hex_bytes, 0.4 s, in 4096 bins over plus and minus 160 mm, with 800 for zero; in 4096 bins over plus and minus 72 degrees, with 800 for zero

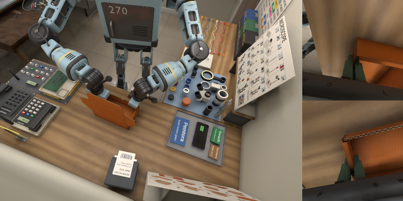R -225 778 464, 0 100 0, 91 0 -41, 9. L -53 774 450, -27 96 11, -40 0 -92, 3. Base. Camera 1612, 6 85 53, 100 -7 0

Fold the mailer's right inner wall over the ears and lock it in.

8018057FE800800800F4F800800800800800800FF7800800800
